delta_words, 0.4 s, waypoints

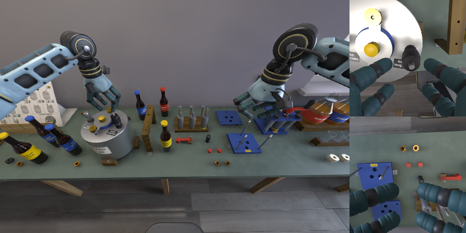R 259 300 301, -1 100 0, -100 -1 2, 16, tips 18 -16 109, 19 17 109, -19 16 109, -19 -16 109. L -274 328 390, 0 100 0, 100 0 -9, 36, tips 19 26 131, 19 -26 131, -19 -25 131, -19 26 131. Base. Head 0 45. Camera 1370, 0 71 70, 100 0 0

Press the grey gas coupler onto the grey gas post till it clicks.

R left 2 up 1 near 1 tipaway 0 open 1t500500500i500500500m500500500r500500499 L left 2 near 1 tipaway 0 open 1t499500501i500501500m500500500r500500500 B496536492
